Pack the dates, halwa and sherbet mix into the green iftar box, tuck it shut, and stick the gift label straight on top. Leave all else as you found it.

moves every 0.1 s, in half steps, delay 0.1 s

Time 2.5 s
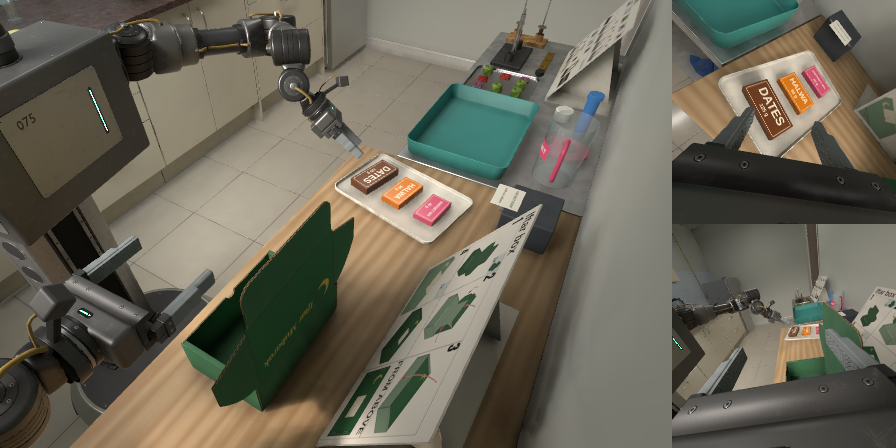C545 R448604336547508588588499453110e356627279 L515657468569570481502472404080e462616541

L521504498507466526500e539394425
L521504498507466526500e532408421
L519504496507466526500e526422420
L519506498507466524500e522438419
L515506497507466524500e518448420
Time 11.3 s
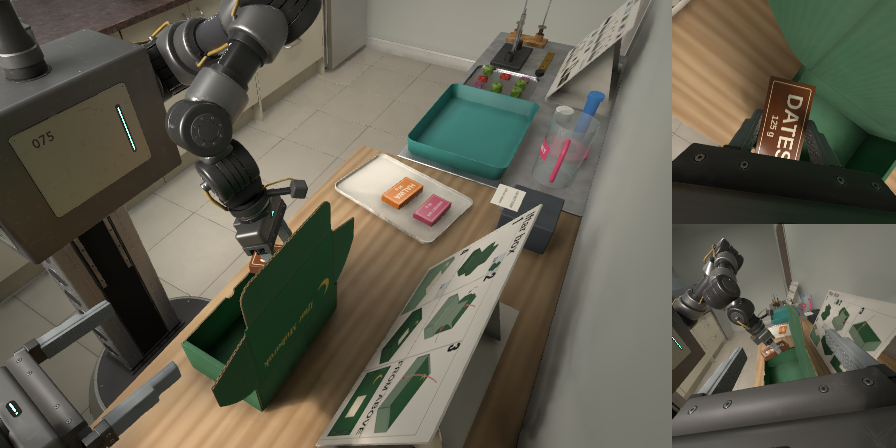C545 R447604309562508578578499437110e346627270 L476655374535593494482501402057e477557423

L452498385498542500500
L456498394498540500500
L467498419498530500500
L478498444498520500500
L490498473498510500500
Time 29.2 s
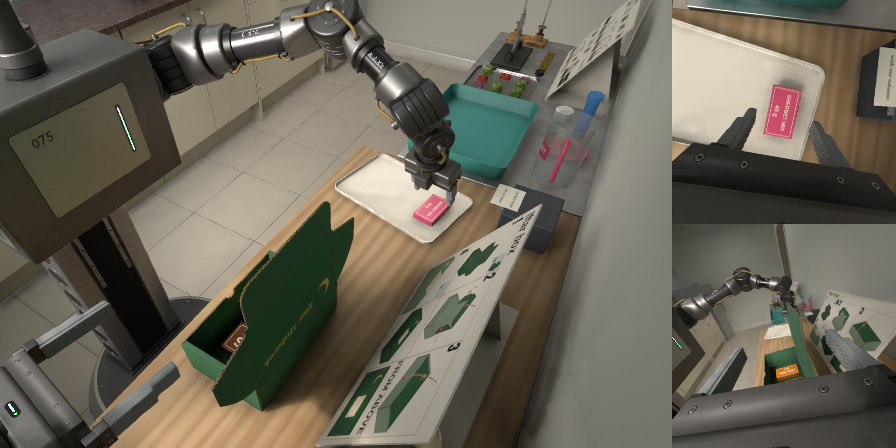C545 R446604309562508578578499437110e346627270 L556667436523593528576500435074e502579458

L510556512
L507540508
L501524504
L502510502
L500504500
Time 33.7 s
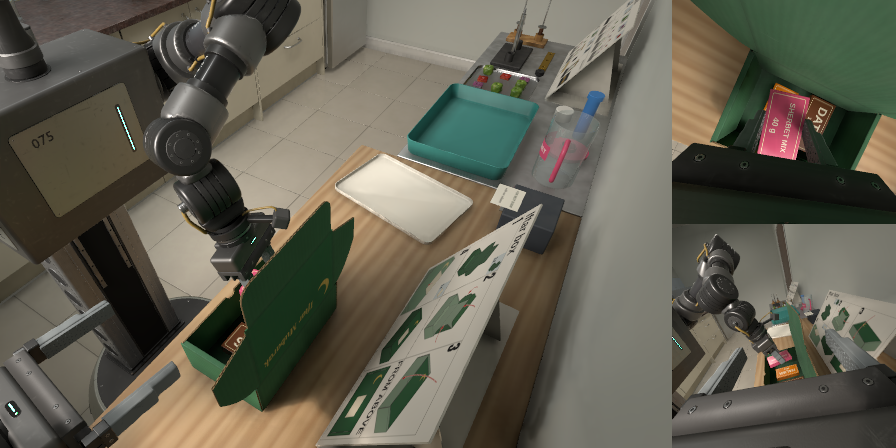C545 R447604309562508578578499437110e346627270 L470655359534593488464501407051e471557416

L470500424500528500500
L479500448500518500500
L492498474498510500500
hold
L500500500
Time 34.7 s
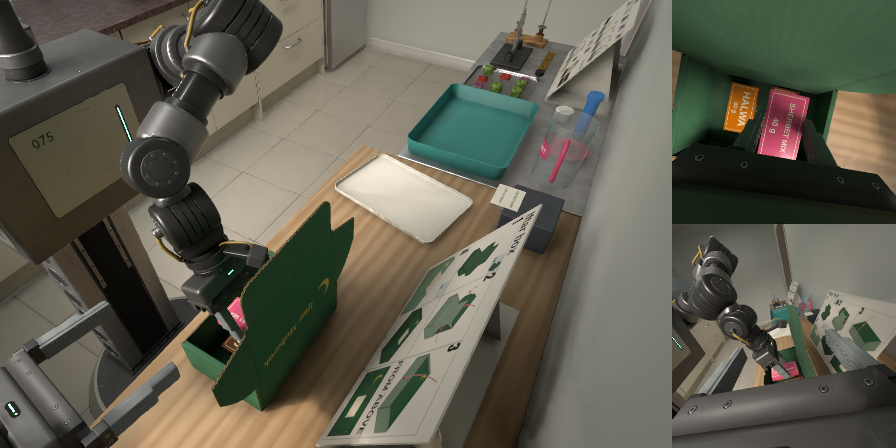C545 R447604309562508578578499437110e346627270 L464656345531593481447500415051e465561407

L504552499
L504564499
L504564499
L502556500
L500544500
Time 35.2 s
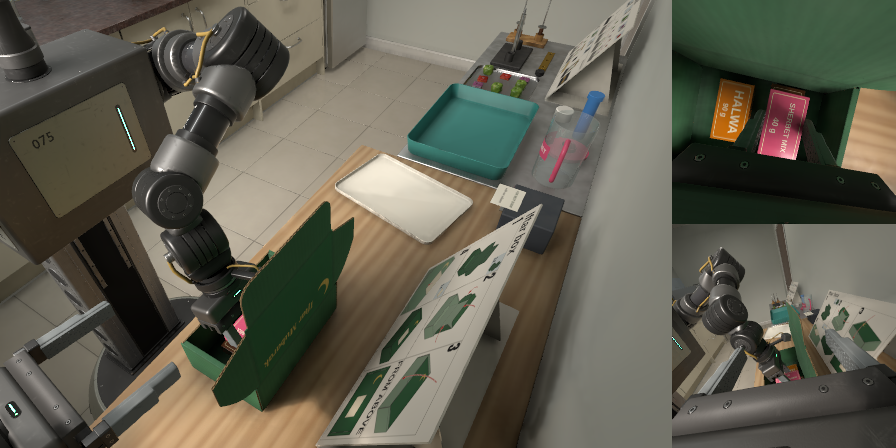C545 R447604309562508578578499437110e346627270 L465669345531593481447500415051e466569404

L500528500e510530494
L500516500e513526499
L500508500500500500513
L500504500
hold
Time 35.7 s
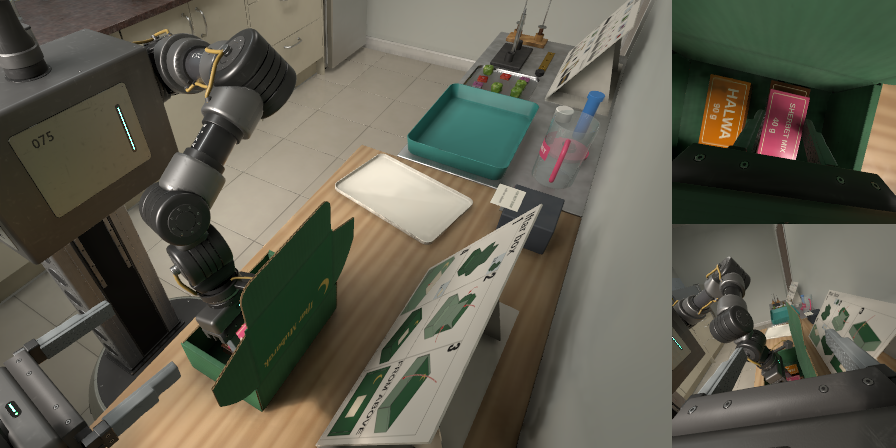C545 R447604309562508578578499437110e346627270 L465674344531593481447500415051e469576402

hold
hold
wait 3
R500500500500500500460 L500490502
R500500500500500500460 L497476503
R500500502500500500460 L497452505
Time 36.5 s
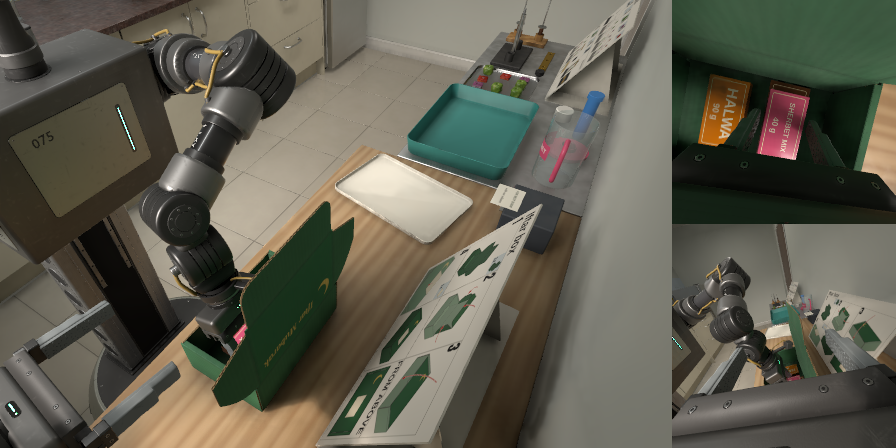C545 R447604309562508578578499437110e346627270 L465674344531593481447500415064e468576402

R500498502500500500460 L498432510498500502460
R500498502500500500460 L502414519493504503460
R500498502500500500460 L506412528487508505460
R502500502500500500460 L513418536480514508460
R502500502500500500460 L518426541473518510468
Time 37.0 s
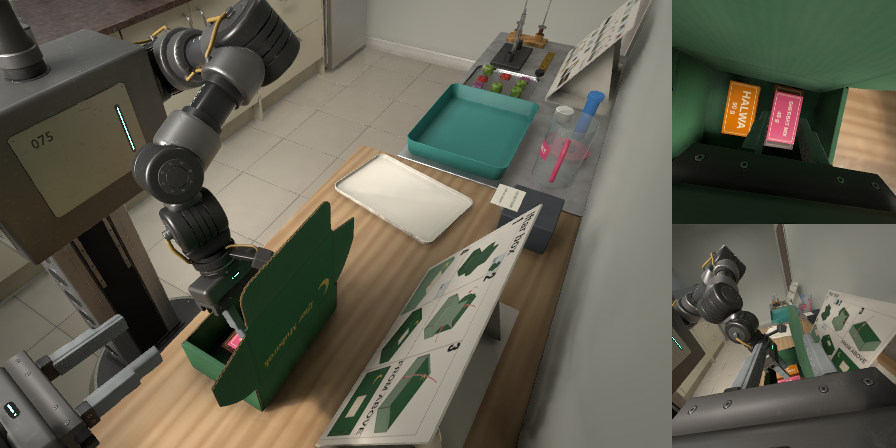C545 R446604309562507578578499437046e346627270 L465658347529593476445496416031e472565411

R502500500500500500469 L523430542469522510500
L523430544467522511500e572484639
L523432544467522511500
L521430544467522511500
L523430544467522511500
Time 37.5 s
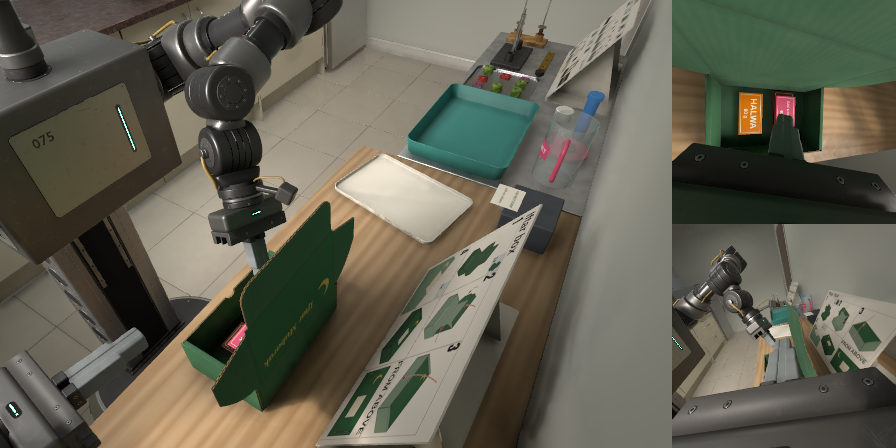C545 R447604309562507578578499437000e346628270 L470641357516585450434471431000e488559441

R502498502 L523430544467522511500
R509496506503500505500 L523430546467522511500
R520492511508498510500 L521430546467522511500
R535486516515498518500 L521430544467522511500e512548630
R547482519520496523500 L524430540467524511500
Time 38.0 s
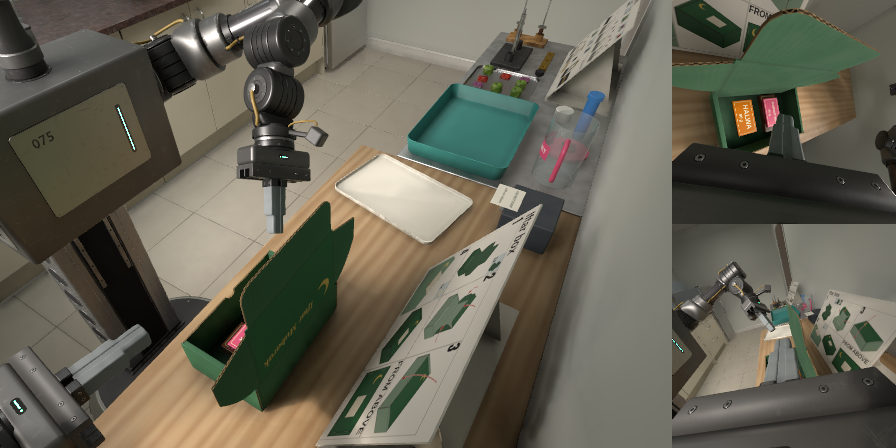C545 R448603310562507578578503438000e348627270 L475624368498569427427449454000e499568476

R553478522521496527500 L533434528467524511500
R554478522523496528500 L542438513467522511500
R554478522523498528500 L553442493467522511500
R554484524523498528500 L560448478467522511500
R551490528523496528500 L562452469467522511500
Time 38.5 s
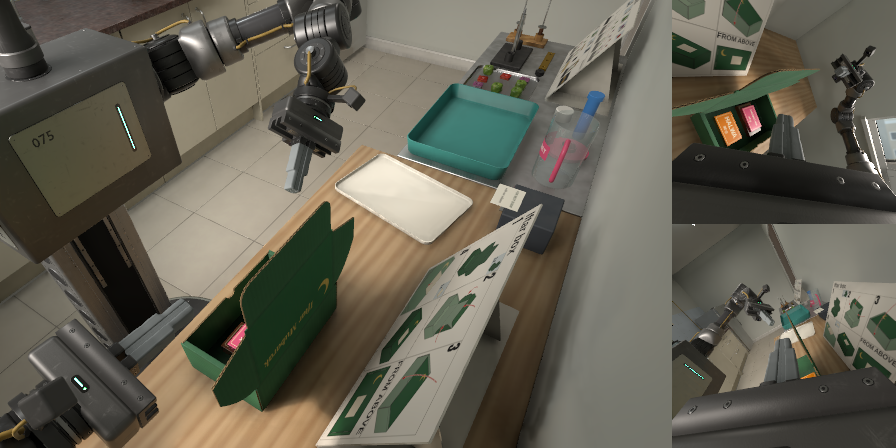C545 R460598315558506581577530443000e364625272 L484608374477546414426434485000e500580497

R550498534525496528500 L559458466465522511500
R549504537523496528500 L546468459465522511500
R548508541523498526500 L531482452467522511500
R547510539523498526500 L513494443467522511500
R542512534522498523500 L502504443471520510500
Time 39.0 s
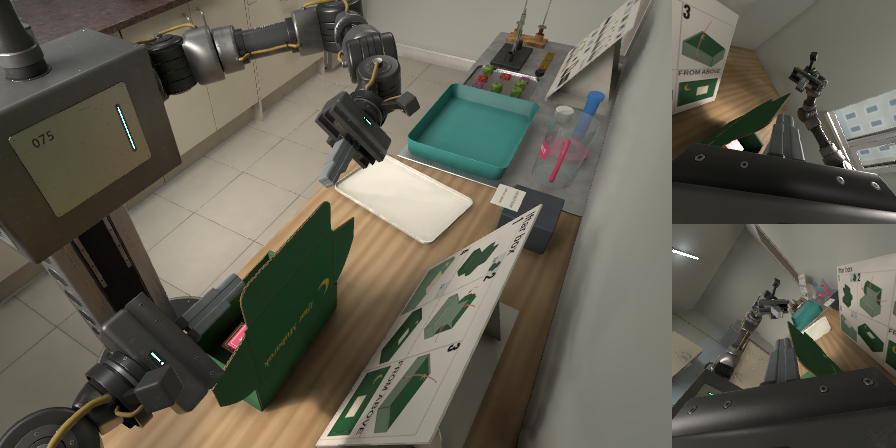C545 R473598323554503584569556454000e379625277 L496599365458518411432428517000e504592490

R531506527517498518500 L496508452477514509500
R520504521510498512500 L495506468484508507500
R508500510505500507500 L495502485491504504500
R501498504502500502500
hold
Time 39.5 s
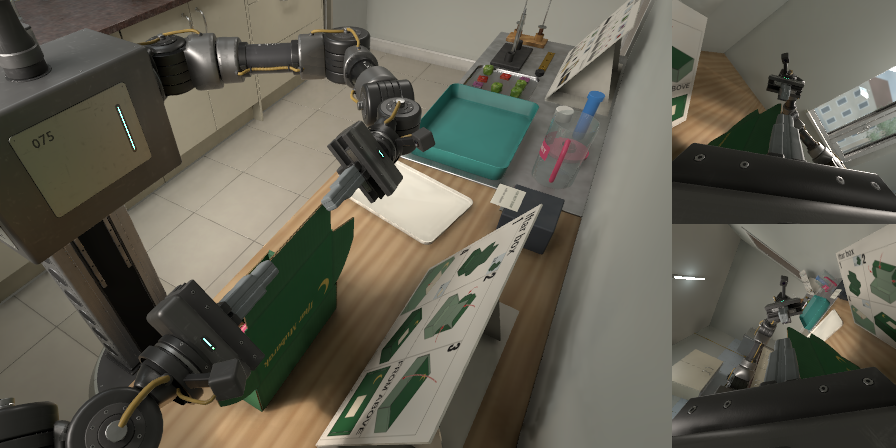C545 R480600329552500585560571463000e386627281 L496600356448500415440429536000e506602478

hold
hold
R500500500
hold
R495506505 L493506505
R488512508498500498500 L486512509498500498500e499498514
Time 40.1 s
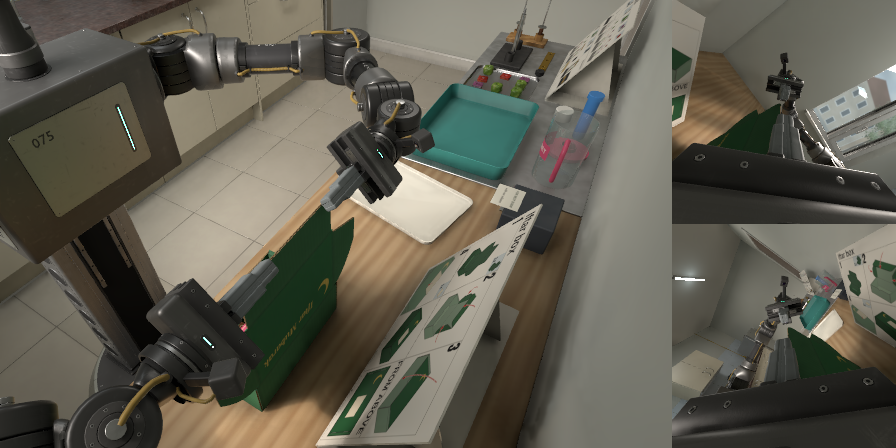C545 R480599329553500585560571463000e386627281 L496600355448500415440429537000e506602478

R476518515495498493500 L476518517495498493500
R464520523494498489500 L464518525492498488500
R454520531489498483500e468544497 L452518532489500483500
R448516533487500477500 L445514535487500477500
R443518535482500471500 L443516535484500472500e495498540
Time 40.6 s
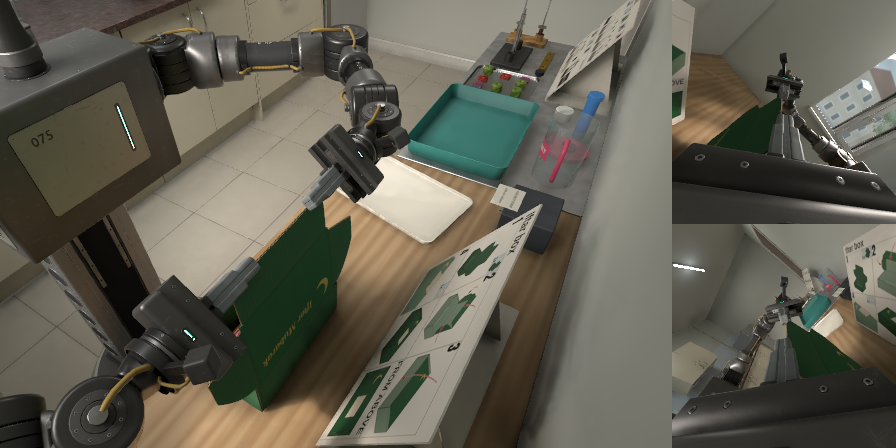C545 R472603334552500585566563460000e381633281 L488603361448500414434437540000e505603484

R441524536480500469500 L441522536482500469500e493496541
R441530536478500469500 L441528536481502467500
R443536535480498469500 L443534535481502465500
R450542530479498467500 L450542530481500465500
R455550527479500467500 L455550527481500465500
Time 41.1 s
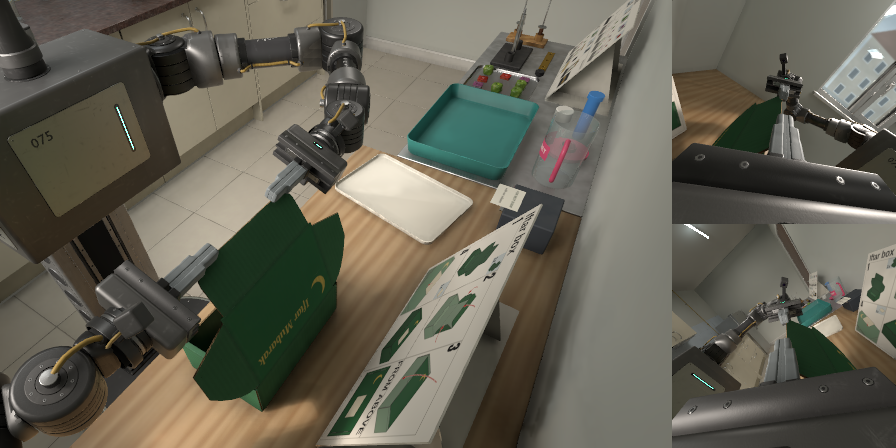C545 R457608343552499585580536452000e369642279 L473608370448500414420464549000e504604493

R462560524477500466500 L460558524481500465500
R467562519479500467500 L467560519481500465500
R479564512482500469500 L479564512482500469500
R495564503487500477500 L495564503485500476500
R516560491491500486500 L514560491491502486500e503522486
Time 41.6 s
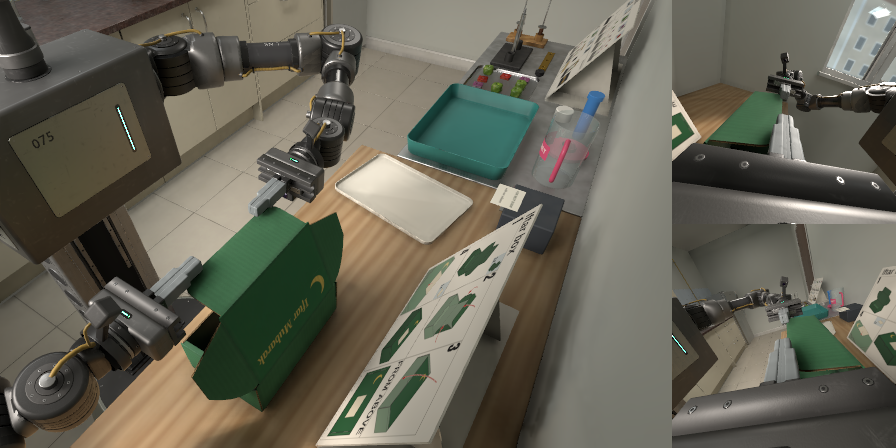C545 R449621348552500585585505448000e358650280 L465621374449500414414495551000e502609498

R529554480 L530552484
R528540474498504498500 L538538486500496498500
R517524469500510500500 L535522500500488500500
R487498464500522500500 L523496528500478500500
R462478459500534500540 L515478552498468500540
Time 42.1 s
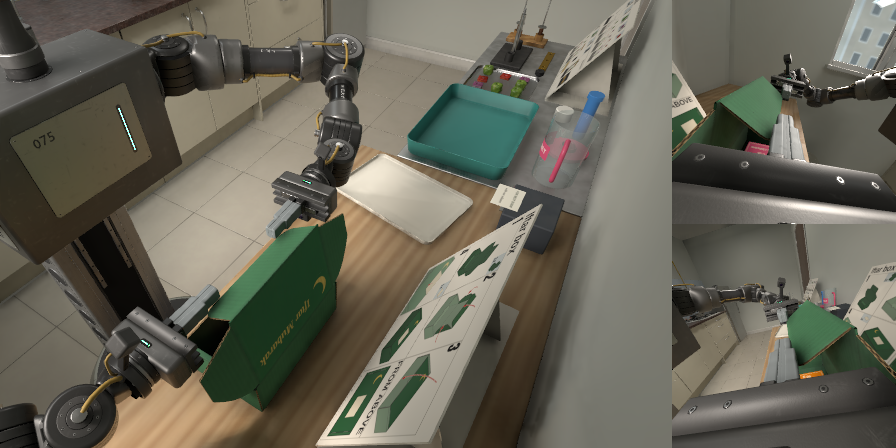C545 R454631343555500583583500445000e356653282 L472631373452500412412500548000e503614496

R454476449498540498540 L523474562498460498540
R464484439497542495540 L537484557497458495540
R479496430497542493540e415504506 L552496550495458495540
R490502426497542493540 L562504544495458495540
R497510430500542492538 L561510538495458497540
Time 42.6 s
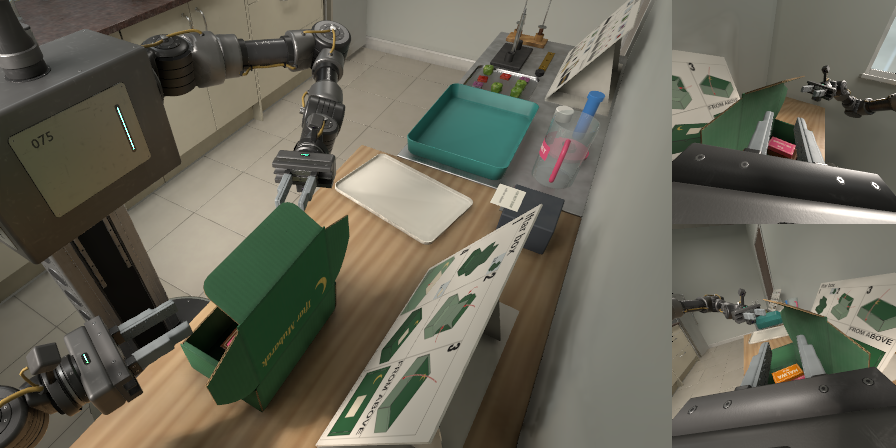C545 R446627329579499561561496421043e335653281 L481627386483498402402504517037e496614515

R503516433500542492500 L561516528495458495529
R517532440500542492500 L561532511493458496500e496530499
R530540447499540494500 L560542497493462496500e505542477
R533542460499532494500 L549542490495468497500
R524532473501522496500 L537532492497476497500
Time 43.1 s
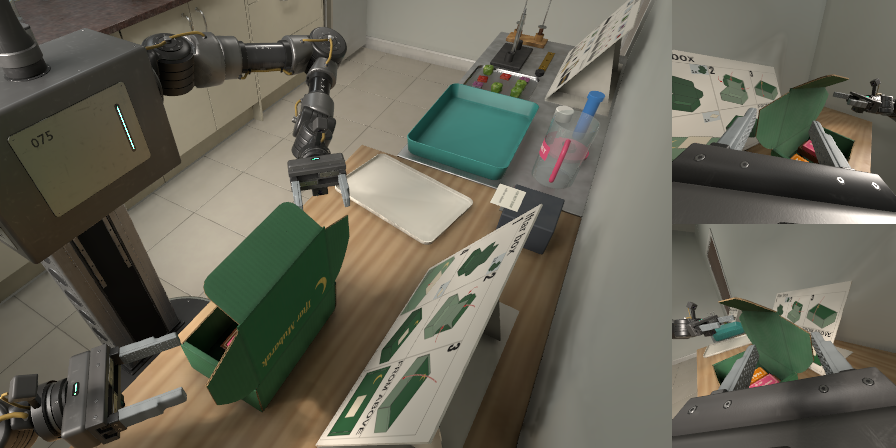C545 R449633314595494531531493405074e325659287 L495633390516494401402507484074e492619519

R511516488500512498500 L517514496
hold
R500500500
hold
R502500500
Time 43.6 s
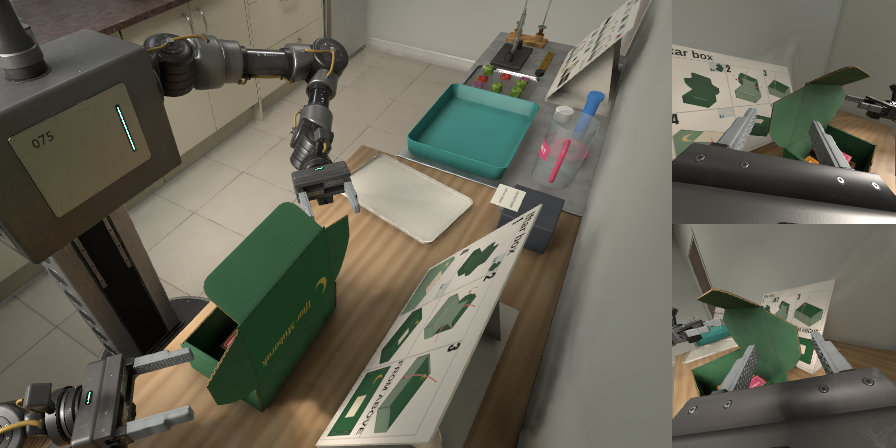C545 R452636312597493524524493403074e326665291 L498636389523492403403508476074e493625516

L500500500
hold
R500498502
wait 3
R516498503 L503498484502498502500
R534498505 L509498467
